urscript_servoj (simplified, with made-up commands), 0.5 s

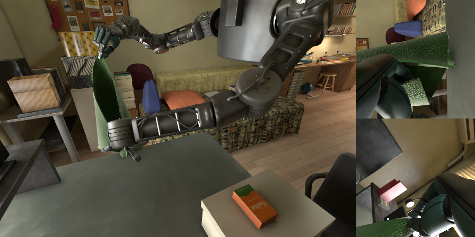R joints 61 47 -56 108 62 -34 -9, 622 -73 498, 58 28 -77, 35 77 54, 0, tips 17 42 123, 17 53 125, 6 45 63, -10 43 56. L joints 53 18 -62 49 115 -53 -146, 669 30 195, 62 -45 -64, 59 81 0, 39, tips 15 -19 124, 21 -74 125, 4 -74 125, -12 -74 122. Torso joints 531. Base. Camera 639 584 563, -38 -80 -47, -90 43 -2
right: servoj([1.0680, 0.8244, -0.9812, 1.8911, 1.0858, -0.6011, -0.1508])
right: rq_move(255)
right: set_thumb([0.017, 0.042, 0.123])
right: set_index([0.017, 0.053, 0.125])
right: set_middle([0.006, 0.045, 0.063])
right: set_ring([-0.010, 0.043, 0.056])
left: servoj([0.9244, 0.3143, -1.0778, 0.8515, 2.0046, -0.9325, -2.5488])
left: rq_move(150)
left: set_thumb([0.015, -0.019, 0.124])
left: set_index([0.021, -0.074, 0.125])
left: set_middle([0.004, -0.074, 0.125])
left: set_ring([-0.012, -0.074, 0.122])
set_torso([0.531])
set_base([0.000, 0.000, 0.0000])

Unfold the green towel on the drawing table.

right: set_thumb([0.018, 0.068, 0.110])
right: set_index([0.022, 0.026, 0.110])
left: servoj([0.8902, 0.4004, -1.0747, 0.9880, 1.9897, -0.9150, -2.4973])
left: rq_move(173)
left: set_thumb([0.015, -0.026, 0.124])
left: set_index([0.021, -0.069, 0.125])
left: set_middle([0.004, -0.070, 0.125])
left: set_ring([-0.012, -0.067, 0.122])
set_base([0.000, 0.000, 0.0001])
